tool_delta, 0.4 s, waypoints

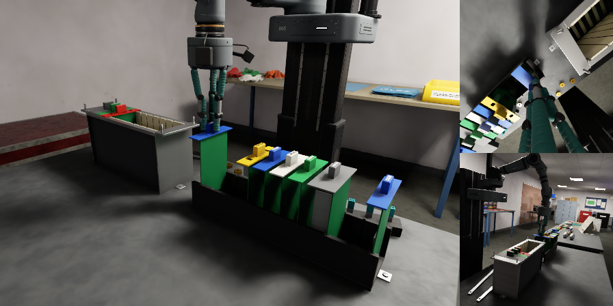R -43 194 694, 0 100 1, -79 0 62, 20. Base. Camera 408, 1 36 93, 100 -2 0

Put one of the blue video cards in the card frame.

R499502336500500500480 B500500500
